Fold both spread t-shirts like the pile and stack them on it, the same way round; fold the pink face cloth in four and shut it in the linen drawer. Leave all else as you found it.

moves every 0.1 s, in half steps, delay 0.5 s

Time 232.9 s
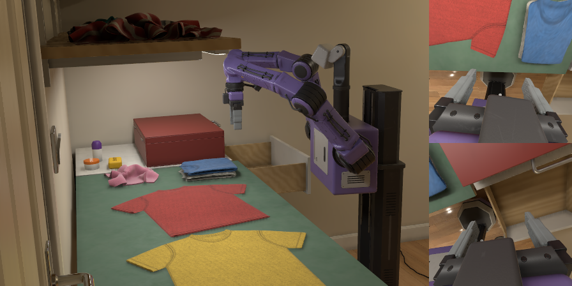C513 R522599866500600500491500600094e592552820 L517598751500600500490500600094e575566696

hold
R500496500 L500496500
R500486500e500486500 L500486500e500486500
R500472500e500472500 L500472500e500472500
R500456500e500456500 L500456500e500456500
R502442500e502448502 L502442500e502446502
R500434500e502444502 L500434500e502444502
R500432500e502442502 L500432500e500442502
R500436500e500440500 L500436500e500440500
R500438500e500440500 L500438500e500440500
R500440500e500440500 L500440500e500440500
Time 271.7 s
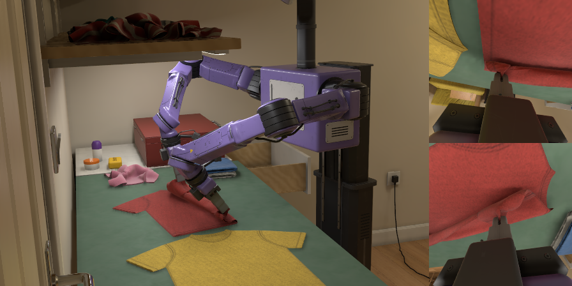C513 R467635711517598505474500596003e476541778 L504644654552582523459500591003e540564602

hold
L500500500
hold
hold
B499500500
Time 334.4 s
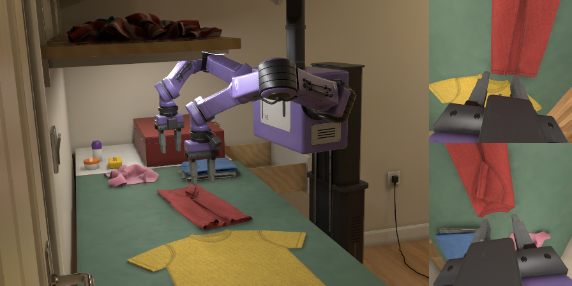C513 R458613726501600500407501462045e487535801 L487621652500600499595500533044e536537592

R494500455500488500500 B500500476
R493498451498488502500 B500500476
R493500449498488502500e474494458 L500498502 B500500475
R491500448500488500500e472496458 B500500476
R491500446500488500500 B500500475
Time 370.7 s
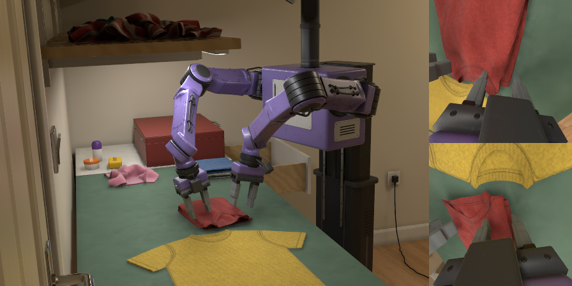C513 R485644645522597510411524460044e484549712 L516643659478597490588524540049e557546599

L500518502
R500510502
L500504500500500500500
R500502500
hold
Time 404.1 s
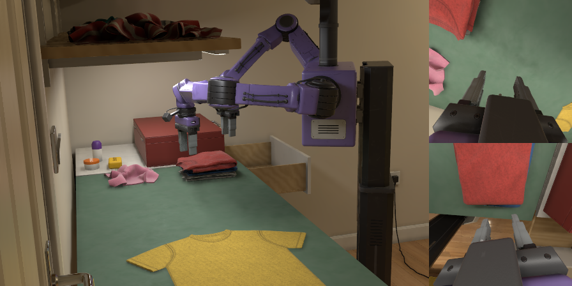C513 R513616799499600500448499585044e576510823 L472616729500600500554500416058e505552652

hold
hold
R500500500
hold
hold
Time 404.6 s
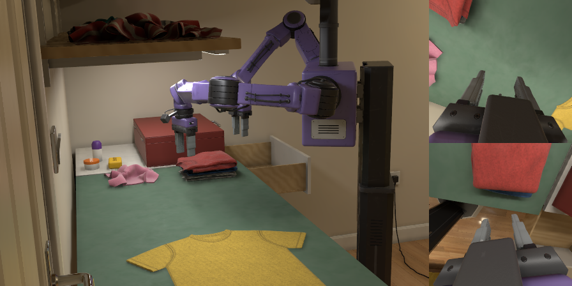C513 R522616796500600500442500582044e582508824 L471616723500600500558500418061e506552648

B500500501
B500500505
B500500511
B500500517
B500500523
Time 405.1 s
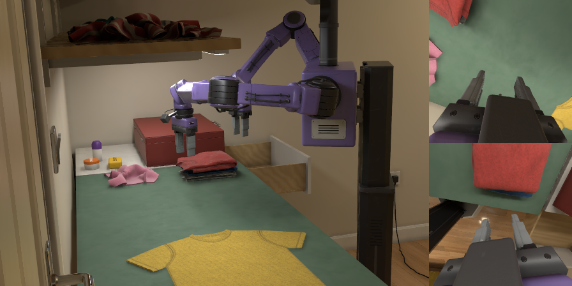C513 R522616796500600500442500581044e582508824 L471616723500600500558500418061e506552648

L500500498 B500500528
R500500498 B500500534
L500500498 B500500539
L500500498500498500500 B500500544
R498500498 B500500549
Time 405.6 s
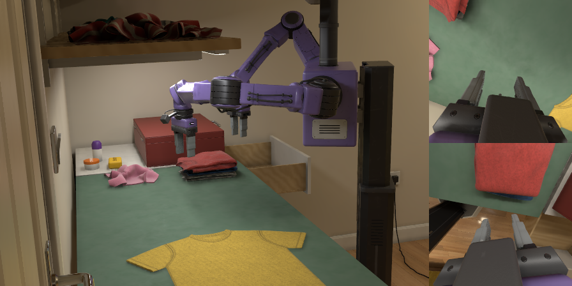C513 R520616794500600499440500580044e579508824 L471616720500600500560500420061e508552645

L500500498 B500500553
B500500558
L500500498 B500500562
B500500566
B500500570
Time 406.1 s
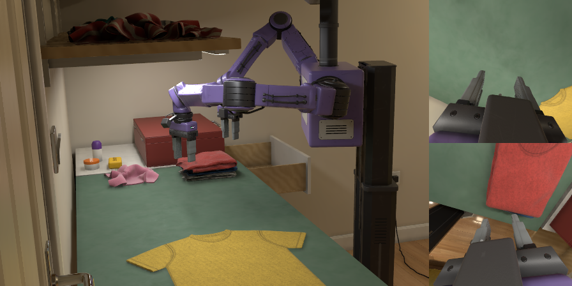C513 R511616782500600499430500571044e565508819 L471616702500600500570500429061e518552632

B500500574
B500500576
L502498498 B500500579
B500500581
B500500584
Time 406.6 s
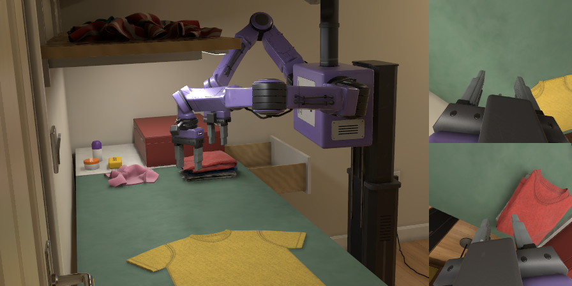C513 R498616759500600500416500554044e543508807 L477616672500600500584500446061e538552615

B500500585
B500500586
L500500500 B500500587
B500500588
B500500588
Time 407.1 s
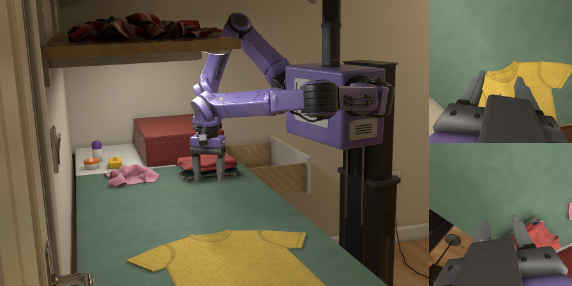C513 R490616723500600500403500525044e515508779 L497616633500600500597500475061e577551597

R502500498 B500500588
B500500588
B500500586
R500498500 B500500585
B500500583
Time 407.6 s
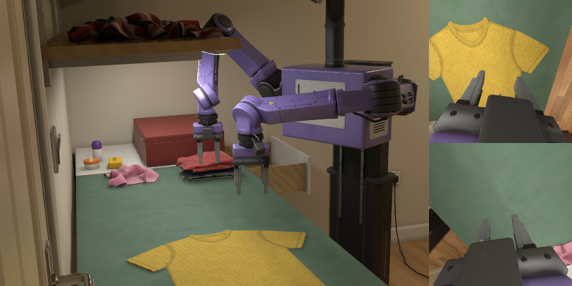C513 R494616685500600500400500493044e500508747 L529616603500600500600500507061e616551593

B500500581
B500500578
B500500575
R500500502 B500500572
B500500569
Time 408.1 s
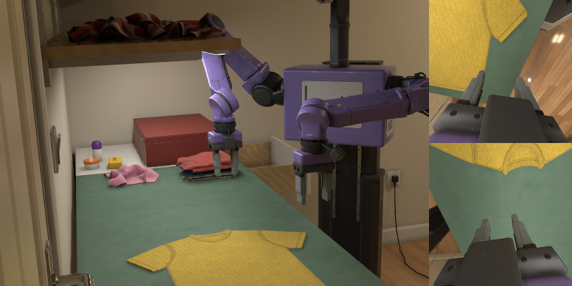C513 R507616654500600500406500465044e495508718 L565616585500600500593500536061e647552600

B500500565
B500500561
B500500556
B500500552
L498500500 B500500547
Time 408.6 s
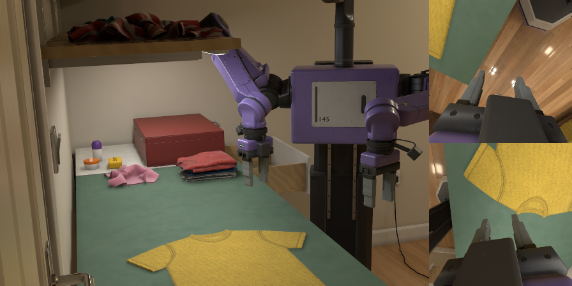C513 R531616626500600500422500438044e501508681 L607616578500600500578500563061e683552619

B500500542
B500500536
R498500502 B500500531
L498500502 B500500526
B500500521
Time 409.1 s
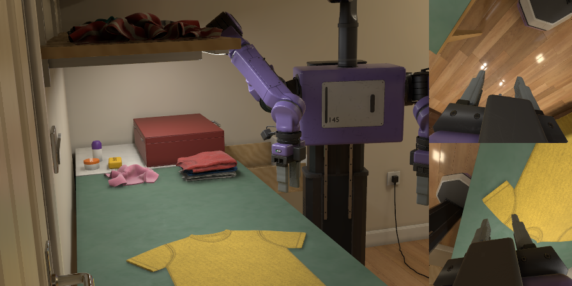C513 R550616613500600500435500424044e508508663 L634616581500600500564500577061e698552634

B500500515
R498500500 L498498500 B500500509
B501500503
B509500500
B523500500
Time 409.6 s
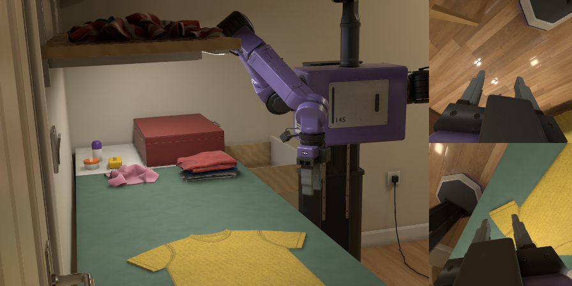C513 R564616606500600500446500416044e516508651 L651616585500600500554500584061e708552646

L501504494 B538500500
B550500500
B557500501
B559500501
B556500501
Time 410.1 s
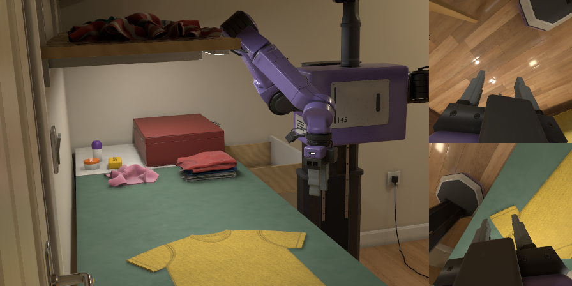C513 R567615603501600500448500414044e519508644 L655615585500600499551500586061e711551645

B549500501
B538500501
B523500500
B509500499
B501500492
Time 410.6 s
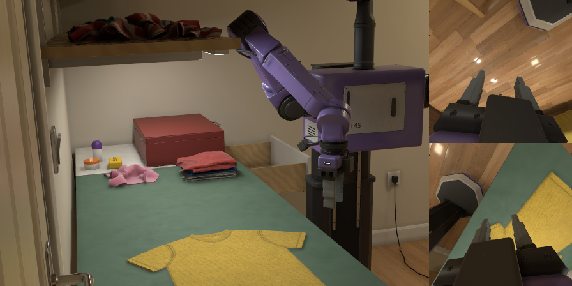C513 R573616578500600500449501414044e523508621 L660616559500600500551500586061e715551623

B499500481
L498498502500502500500 B499500468
R496502497 L497502495 B500500457
B500500447
B500500439
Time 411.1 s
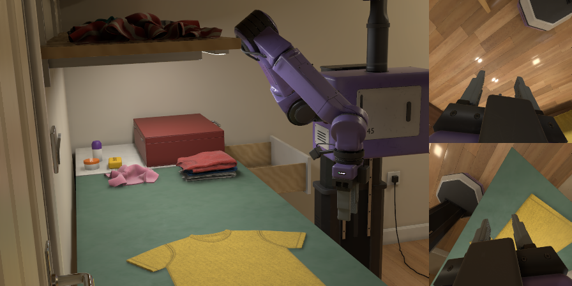C513 R576616561500600501449501414044e526508605 L664616542500600500551500586061e718552605

L497498504 B500500432
L498498502 B500500426
B500500422
R498500500 B500500420
B500500420
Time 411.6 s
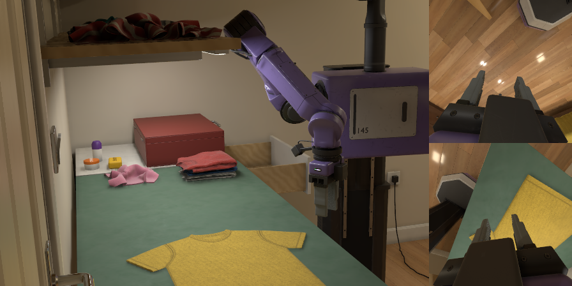C513 R562616567500600500438500421044e519508616 L647616538500600500562500579061e709552594

B500500422
B500500427
R502500500 B500500432
B500500439
B500500448
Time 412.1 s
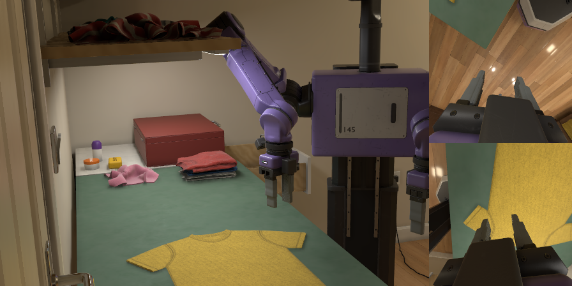C513 R536616586500600500419500441044e507508645 L609616535500600500581500559061e684552571

B500500459
R502500498 B500500470
L504500499 B500500481
hold
R503500496
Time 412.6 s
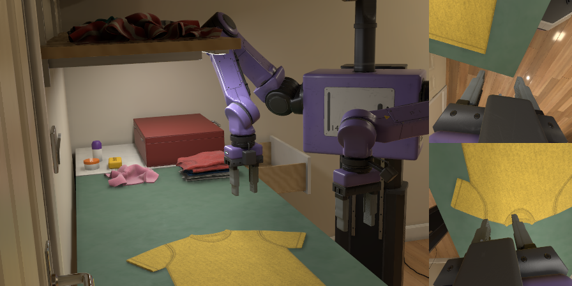C513 R516616610501600500407500464044e504508675 L573616542500600500593500536061e656552557

hold
L502500500
hold
hold
hold
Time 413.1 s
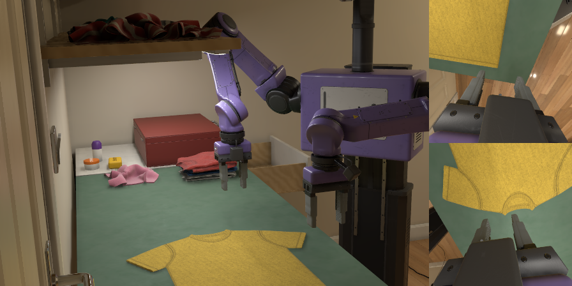C513 R510616621501600500404500474044e505508686 L561616547500600500597500526061e644551554

hold
R502500498 L502500498 B500500499
L504500499 B500500498
R503500496 L504500499 B500500496
R503500496500498500500 L506500499500498500500 B500500495
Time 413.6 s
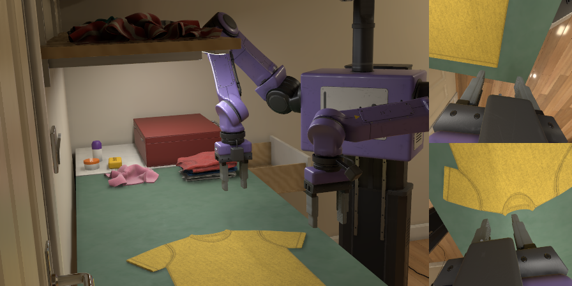C513 R511616620500600500404500474044e505508685 L561616546500600500596500526061e645551554

R503500494 L506500497 B500500493
R503500492 L508500497 B500500492
R503500490500498500500 L511500495500498500500 B500500491
R506500487500496500500 L515500494500496500500 B500500490
R508500485500494500500 L519500493 B500500489
R510500483 L521500491500494500500 B500500488
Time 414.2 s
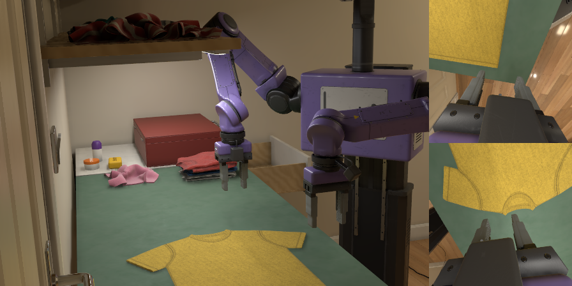C513 R511616621500600500403500474044e505508685 L561616547500600500597500526061e644551553

R511498479500494500500 L524498489500494500500 B500500487
R511498477500494500500 L526498487500494500500 B500500485
R511500475500494500500 L528498488500494500500 B500500484
R514500474500494500500 L532500486500494500500 B500500483
R514500472500492500500 L534500485500492500500 B500500482
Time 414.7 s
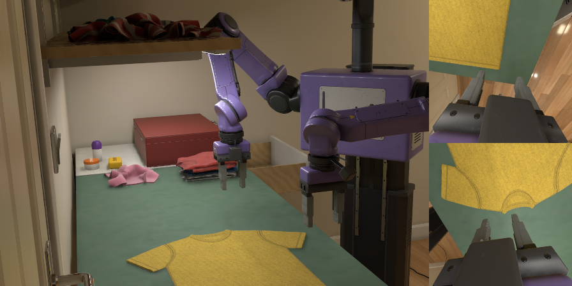C513 R510616622500600500403500475044e506508687 L559616548500600500597500524061e642551552

R514500470500492500500 L539500483500492500500e533502494 B500500481
R517500466498490500500 L541500481500490500500e539506493 B500500481
R517500464498490500500 L543500482500490498500 B500500480
R519500462498490500500 L543500480500490498500 B500500479
R519500462500490500500 L545500480500490500500 B500500478
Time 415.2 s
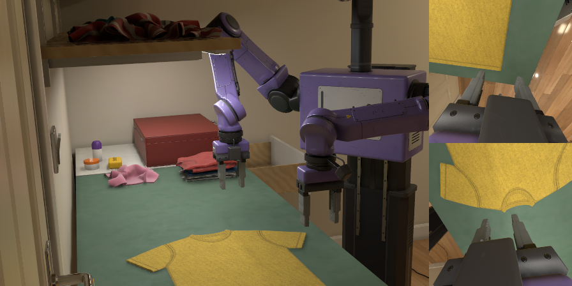C513 R509616624500600500403500477044e507509689 L557616548500600500597500523061e641550549

R520500460500490500500 L547500478500488500500 B500500477
R520498458500488500500 L549500479500488500500 B500500477
R522500457500488500500e498512467 L552500477500488500500 B500500476
R522500455500488500500e499512465 L552500477500488500500 B500500476
R522500455500488500500 L554500475500488498500 B500500475
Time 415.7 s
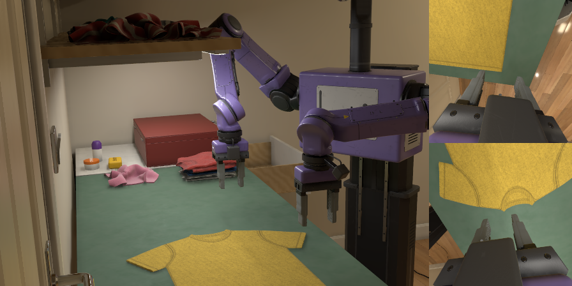C513 R509616625500600500402500478044e509509691 L556616549500600500598500522061e639551546

R521500452498486500500 L556500475500488498500 B500500475
R523500453498486500500 L558500474500488498500 B500500475
R523500451498486500500 L558500474500486500500 B500500475
R525500451500488500500 L558500474500486500500e561510498 B500500475
R525500451500488500500 L558500474500486500500e563514499 B500500475
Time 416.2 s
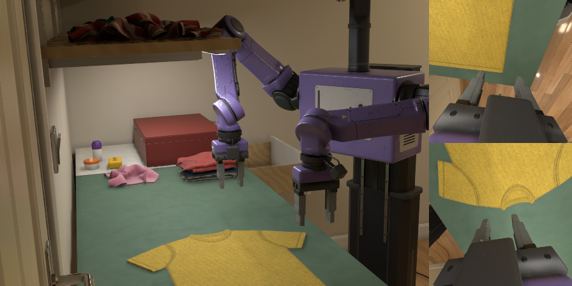C513 R508616625500600500402500479044e510511693 L555616549499600500598501522061e638550543

R523500451500486500500 L558500472500486500500 B500500475
R523500449500486500500 L558500472500486498500 B500500474
R523500451500486500500 L558500474500488498500 B500500474
R523498451498488500500 L558500474500488498500 B500500475
R523500451498486500500 L558500474500488500500 B500500476
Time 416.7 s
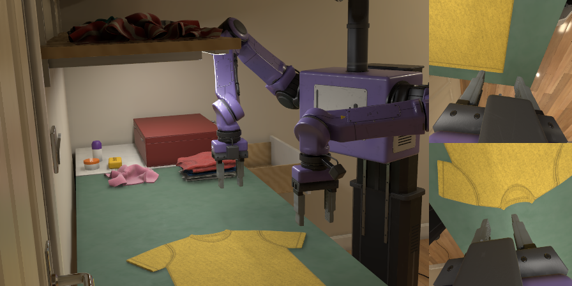C513 R508616626500600500402500479044e513513694 L555616550500600500598500521061e638551540

R525500449498486500500 L558500474500486500500 B500500476
R525500449500486500500e501518464 L558500474500486500500 B500500476
R523500451500488500500e501518464 L556500473500486500500 B500500477
R523500453500488500500 L554500473500486498500 B500500478
R522500455500488500500 L554500475500488498500 B500500478
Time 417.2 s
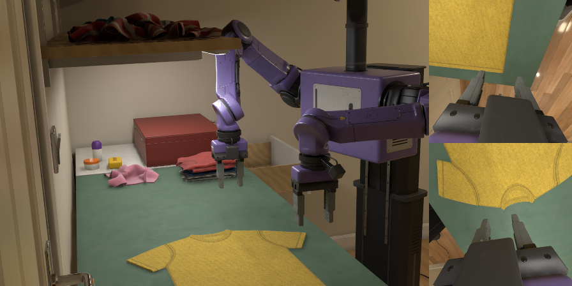C513 R508616626500600500402500479044e517515696 L555616550500600500598500521061e638553538

R522500455498488500500 L554500477500488498500 B500500478
R520500456498488500500 L554500477500488500500 B500500479
R520500458500488500500 L552500477500488500500 B500500481
R520500458500488500500 L549500479500490500500 B500500482
R520500460500488500500 L547500478500490500500 B500500482
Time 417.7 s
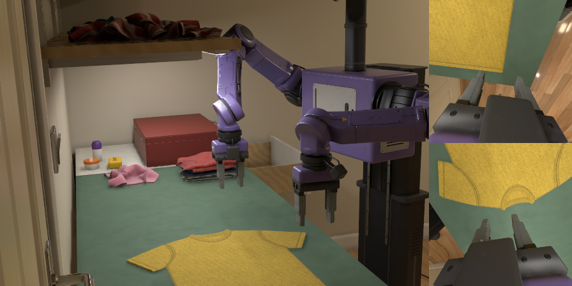C513 R508616625500600500402500479044e518518696 L555616549500600500598500522061e638556537

R518500460500490500500 L545500480500490498500 B500500483
R517500464500490500500 L541500481500490498500 B500500484
R515498466500492500500 L539500483500490498500 B500500485
R517500468498492500500 L539500483500492500500 B500500486
R516500470498492500500 L537500483500492500500 B500500488
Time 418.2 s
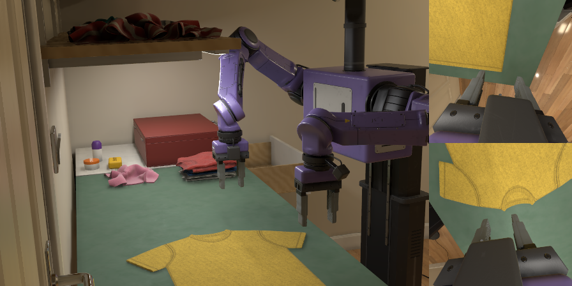C513 R509616625500600500403500478044e522520696 L556616549500600500598500522061e640559537

R516500472498492500500 L534498485500492500500 B500500489
R512498473500492500500 L532498486500492500500 B500500490
R511500477 L528500488 B500500491
R509500479500494500500 L526500489498494500500 B500500493
R509500481 L521500491 B500500494
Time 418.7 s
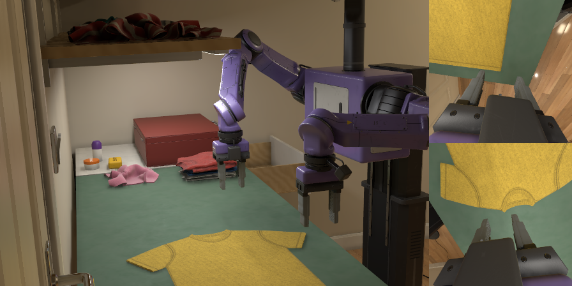C513 R509616623500600500403500477044e524522696 L557616548500600500597500523061e641562538

R508500483500494500500 L519500493500496500500 B500500495
R508500487 L515500494500496498500
R506500489 L513500494 B500500498
R505500493500498500500 L511500495500496500500
R503500494 L509500495
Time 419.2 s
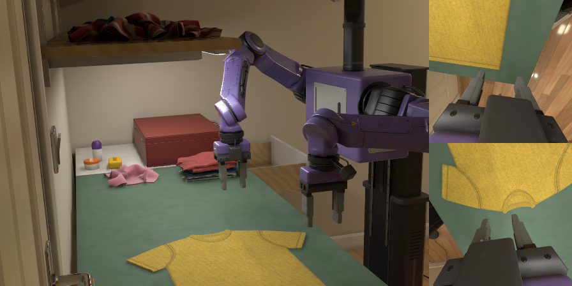C513 R510616622501600500403501476044e526524695 L559616547500600500597500524061e643565540

R503500494 L508500497
hold
hold
hold
hold
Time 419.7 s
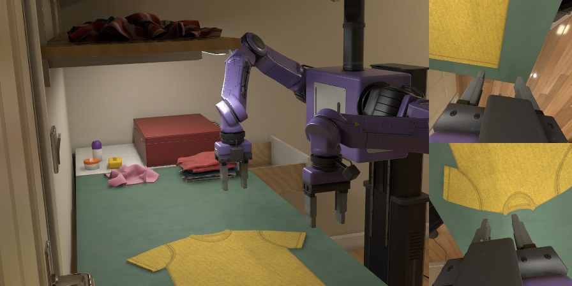C513 R511616620501600500403501474044e527525694 L561616547500600500597500526061e645566541

R505522511500500500503 L474518486
R511546522 L450538471500500500497
R516570530 L429560458
R515584534500498500500 L424574453
R513592534 L429586456
R514594532 L441592460498498502500
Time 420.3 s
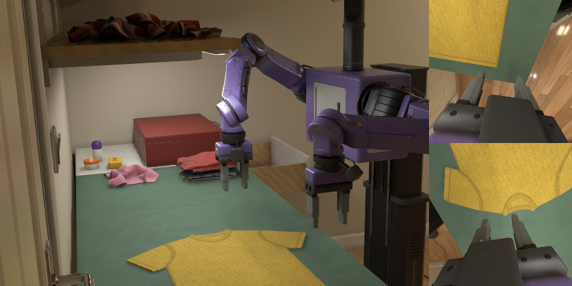C513 R511616620501600500403501474044e527525694 L561616546500600500596500526061e645566541

R512594530e485538490 L456598466
R509594525e486542488 L472600472
R505590521e486546486 L483600477
R504582517500498500500 L492594483
R503558510 L497568490
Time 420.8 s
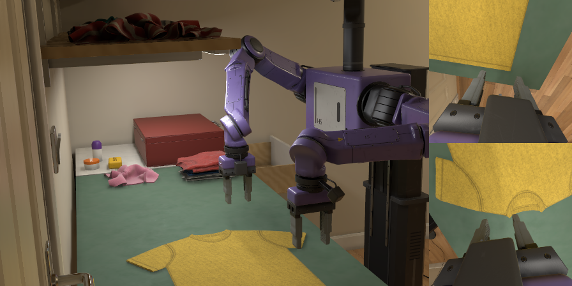C513 R513629625501600500404501473047e526528694 L550627539501600501596499527058e633562537

R501532506
L500516498
hold
hold
hold
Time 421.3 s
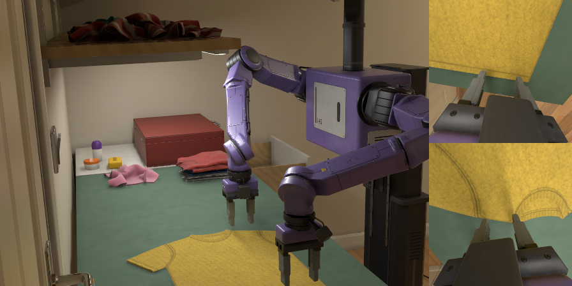C513 R515647630501600500404501473047e523536691 L543646534501600500596500527058e622561535

hold
R500502500 L500502500
R500504500 L500506502
R500508500 L500508502
R500508500 L500510500
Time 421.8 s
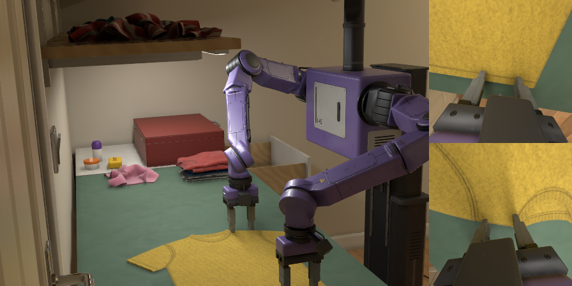C513 R515651630500600500404501472047e523538690 L543651533500600500596500527058e620562535

R500508500 L502510500
R500508500 L502510500
R500508500 L502510500
hold
R500508500500500500500
hold
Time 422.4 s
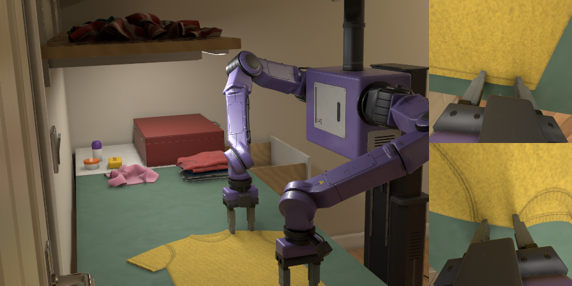C513 R515653630501600500404501472047e522539690 L543653533500600500596500527058e620562535

R500506500
hold
hold
R500506500500500498494 L500508500502498500492
R498506500 L498508500
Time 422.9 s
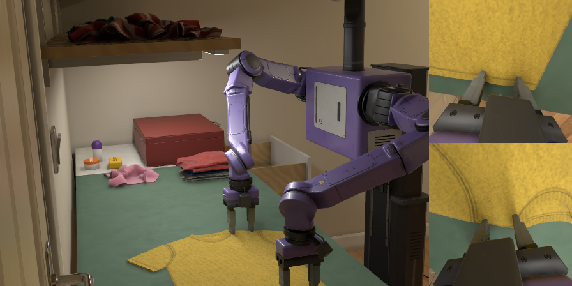C513 R515653630500600500404500472047e523539689 L543653533500600499596501527058e619562535

R496508499500500498495 L494508497502500500490
L492508497500500500500
R494506499502500500495 L490508497500500500496
R494508497 L490508497
R494508497502500498495 L490508497500500500493
R492508497500500498500 L488508496
R492508497500500498495 L491508495500500500494
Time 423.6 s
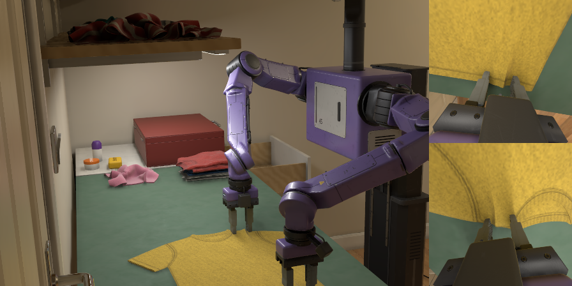C513 R515653630500600499404500472037e522539690 L543653533500600500596500528043e619562535

R490508497 L489508494
R492508499500500500495 L491508495500500500494
R490508497 L489510494
R492508499500500500495 L490508497500500500494
R490508499 L488508496
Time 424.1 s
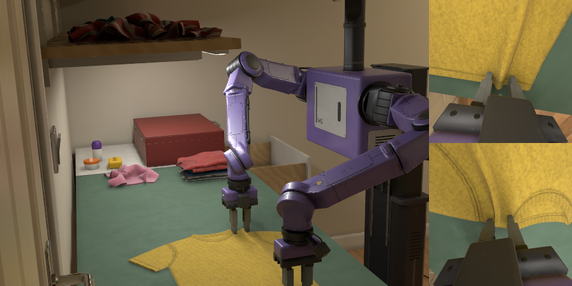C513 R514653630500600500404500472028e522540689 L542653533500600500596500528033e617561535

R490508499502500500496 L490508497500500500494
L488508496
R490510499502500500497 L488508496500500500497
R488508496 L488510496
L488508496
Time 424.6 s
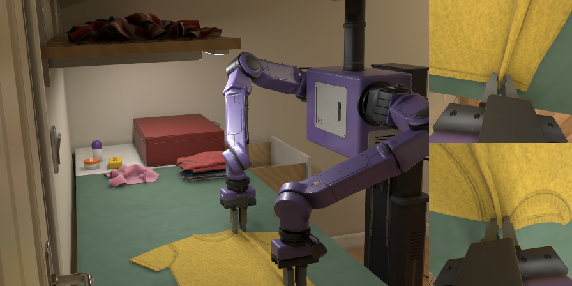C513 R513653630500600499404500472013e522540690 L541653532500600500596500528015e615561535

R488508496 L488508496
L489510494
hold
R492508499
hold
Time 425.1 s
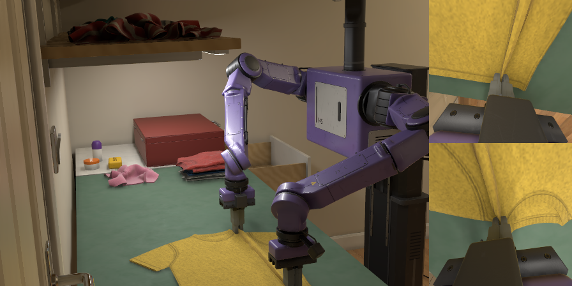C513 R512653630500600500404500472004e522541690 L539653532501600500596500528004e614561535

hold
hold
hold
hold
R494488501500502500500 L497488495
R492466501 L497466494502500502500
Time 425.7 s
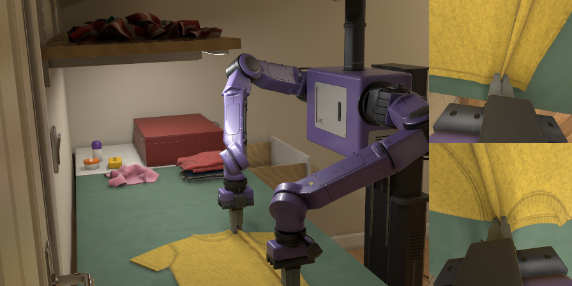C513 R511653629500600500404500472004e522541690 L538653532501600500596500527004e613561535

R494444503500504500500 L497446494
R499430504 L503430496
R501424506 L506422499
R501422504 L504420501
R502420502502500498500 L502420500
R504418503e508458529 L502420500
R506414503 L506416501
R507414505 L508414503
